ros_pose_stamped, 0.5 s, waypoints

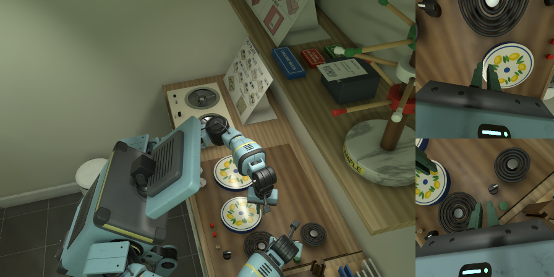R 648 -85 103, 15 55 -82, 97 -26 0, 12. L 566 68 101, -1 0 -100, -99 13 1, 11. Base. Camera 465 -845 1420, -7 71 -70, 100 4 -6
right_pose: {position: {x: 0.6485, y: -0.0845, z: 0.1032}, orientation: {x: -0.758, y: -0.581, z: -0.236, w: 0.182}}
right_gripper: {position: 0.0117}
left_pose: {position: {x: 0.5660, y: 0.0677, z: 0.1008}, orientation: {x: 0.660, y: -0.751, z: -0.005, w: 0.004}}
left_gripper: {position: 0.0107}
base: {forward: 0.0000, left: 0.0000, turn_left: 0.000}

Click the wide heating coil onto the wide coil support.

right_pose: {position: {x: 0.6464, y: -0.0828, z: 0.0886}, orientation: {x: -0.759, y: -0.581, z: -0.233, w: 0.180}}
right_gripper: {position: 0.0000}
left_pose: {position: {x: 0.5092, y: 0.0066, z: 0.0974}, orientation: {x: 0.629, y: -0.777, z: -0.001, w: 0.003}}
left_gripper: {position: 0.0000}
base: {forward: 0.0000, left: 0.0001, turn_left: 0.000}
